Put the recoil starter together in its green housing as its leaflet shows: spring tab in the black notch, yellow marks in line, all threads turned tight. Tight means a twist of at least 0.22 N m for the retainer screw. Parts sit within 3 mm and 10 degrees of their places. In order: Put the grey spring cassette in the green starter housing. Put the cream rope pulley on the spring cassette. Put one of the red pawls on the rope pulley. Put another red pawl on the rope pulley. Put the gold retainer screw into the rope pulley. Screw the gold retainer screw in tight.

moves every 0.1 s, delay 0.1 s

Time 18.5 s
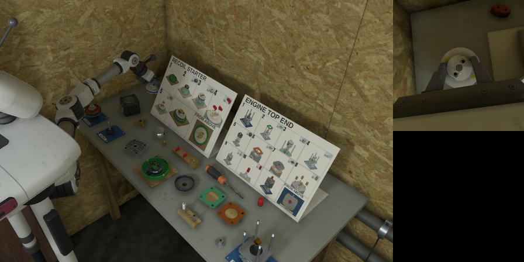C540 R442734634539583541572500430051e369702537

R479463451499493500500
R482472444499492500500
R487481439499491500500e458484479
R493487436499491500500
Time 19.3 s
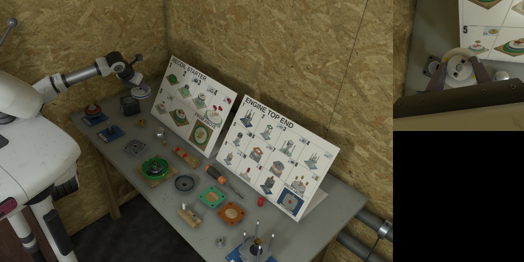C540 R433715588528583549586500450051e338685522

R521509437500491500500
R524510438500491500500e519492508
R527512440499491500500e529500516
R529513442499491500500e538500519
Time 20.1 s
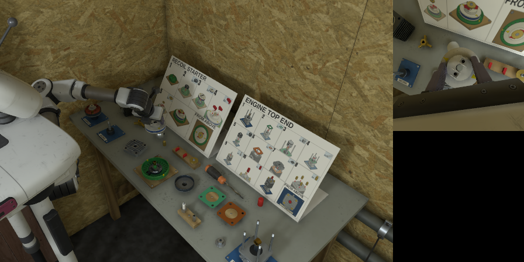C540 R455724539514583554597500474051e359680530

R535517447499492500500
R533517449499492500500
R527516455499494500500
R519513463500495500500
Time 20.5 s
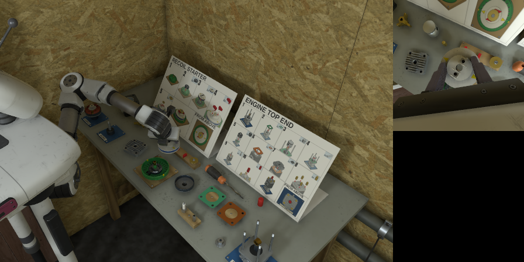C540 R469731517508583555599500485051e388675531

R507509476
R496505488500498499500
R493502496
R497500499
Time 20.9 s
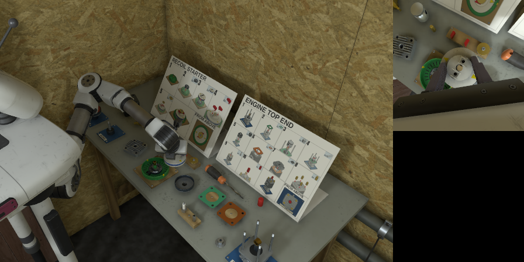C540 R473735506505583556600500490051e400674529

hold
hold
hold
R492500500
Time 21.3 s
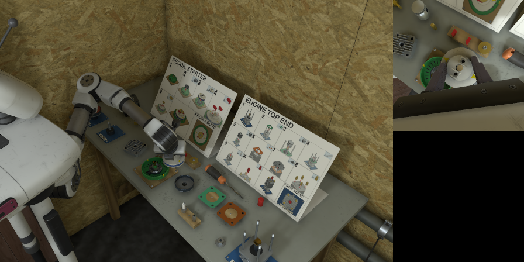C540 R473735506506583556600500491051e400674529

R483500501
R475500501
R473500501
R472501501
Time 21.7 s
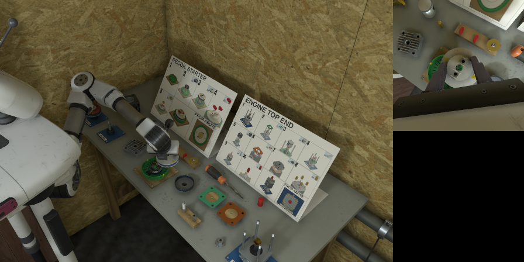C540 R465735506506583556600499491051e394674530

R472501501500499501500
R477502500
R484504500
R492506500e495506503
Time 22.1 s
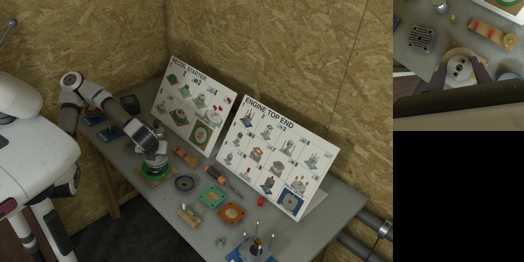C540 R455736506505583556600500491051e384674531

R497508500
R500509500
R500509500
R500509500
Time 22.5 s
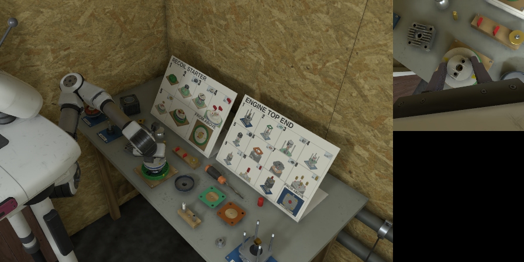C540 R454739506505583556600500491051e383676532

R500508499
R500505500
R500502500
hold
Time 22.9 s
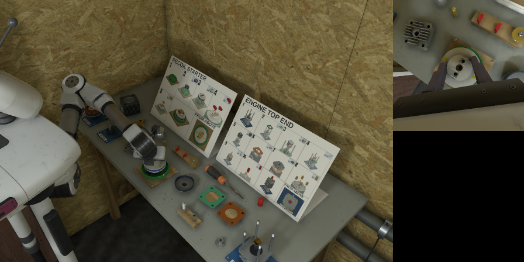C540 R453742506505583556600500491051e384677532

hold
R500505500
R500510500
R500511500
R500508500
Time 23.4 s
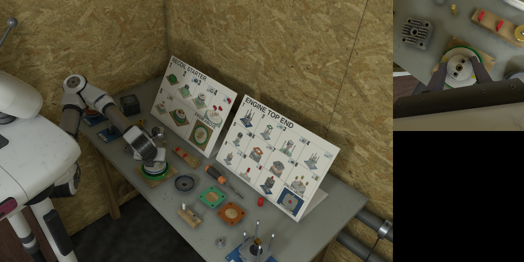C540 R453745506504583556600500491051e385678532

R500506499
R500506499
R500504500
hold
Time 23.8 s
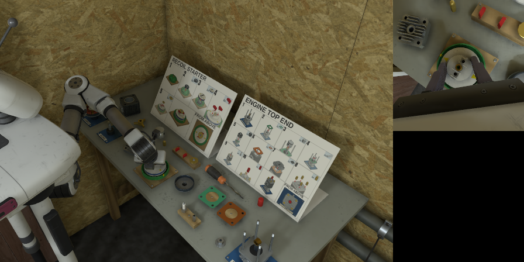C540 R453747506504583556600500492051e386679533

hold
R500502500500500500513
hold
hold
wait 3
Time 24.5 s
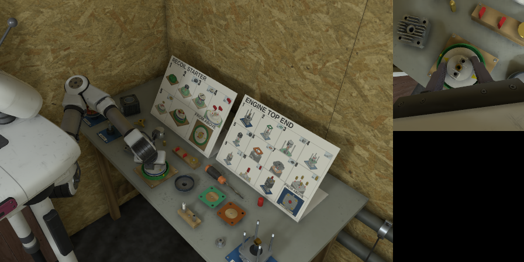C540 R453748506504583556600500491061e386679533

R500500500
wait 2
R500492500
R500483500
R500475501
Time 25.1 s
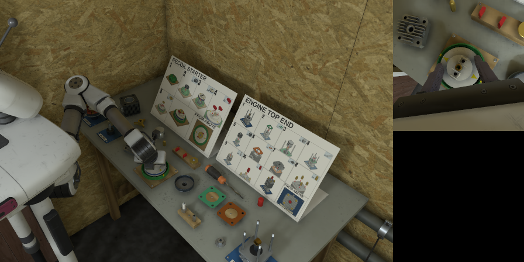C540 R453747506504583556600500491064e386679533

R500474501
R500479500
R500486500
R500493500
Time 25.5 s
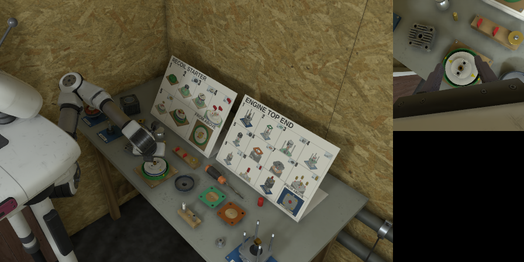C540 R453737506505583556600500491064e383675531

hold
hold
hold
B496500500
B484499500
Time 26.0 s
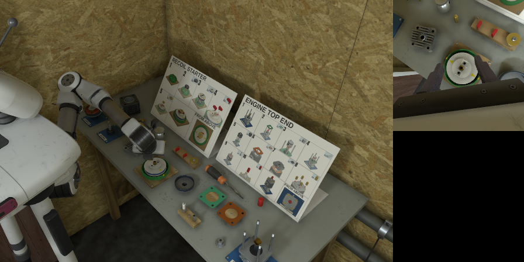C540 R453735506505583556600500491064e382674531

B468499500
B453499500
B445499500
B445498500
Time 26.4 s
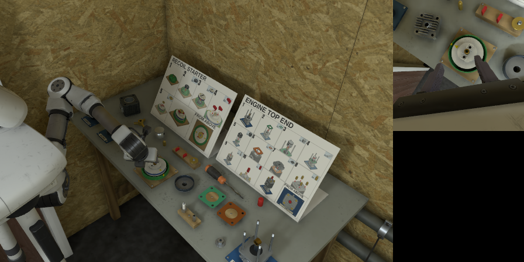C540 R445735495504583556600500491064e376674522

B452499500
B464499500
B480500500
hold
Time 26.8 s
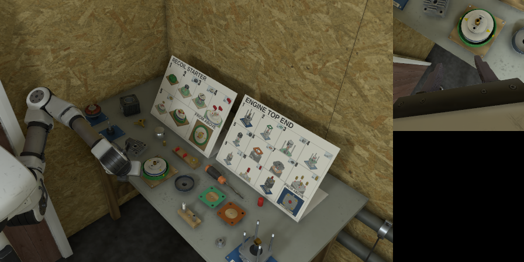C540 R434735480505583556600500491064e364674505

hold
hold
hold
hold
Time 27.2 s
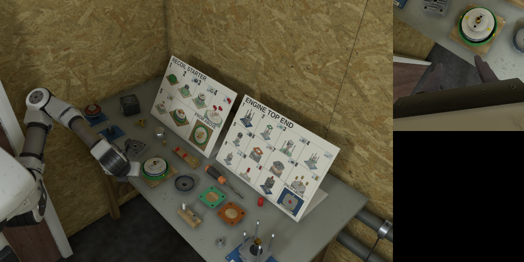C540 R434735480505583556600500491064e363674504

hold
R508501506500499500474
R517501513500498500500
R529502523501494500500
